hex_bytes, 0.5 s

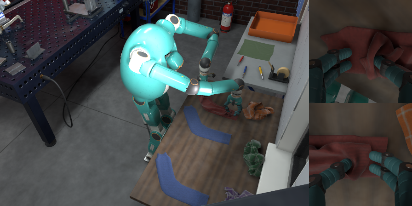R 449 1274 1194, 0 100 0, 90 0 -44, 27, tips 0 -23 146, 12 22 147, -12 22 147. L 285 1276 1422, 0 100 1, 13 1 -99, 35, tips 0 30 146, 12 -22 147, -12 -22 147. Base. Camera 2078, -3 70 71, 100 4 0

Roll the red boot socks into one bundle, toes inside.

7FC8407FE800800800A948007B480080085880180084E8018077C07FF800800800A1E8008287F08007AE8008007A3802800800800
